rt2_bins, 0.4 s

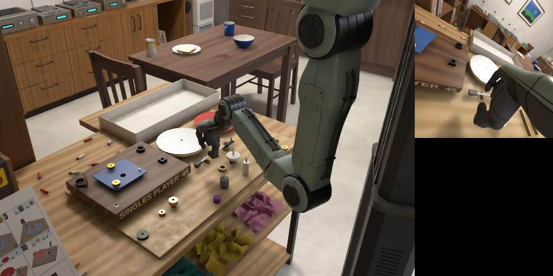R 441 -281 101, 1 0 -100, 72 -69 0, 19, tips 22 29 129, 23 83 130, 8 53 89, -13 48 79. Base. Camera 56 831 869, 28 -81 -52, -94 -33 0

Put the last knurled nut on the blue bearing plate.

0 76 74 129 129 128 83 211 128 128 128 128 128 128 128 128 128 128 128 128 128 128 128
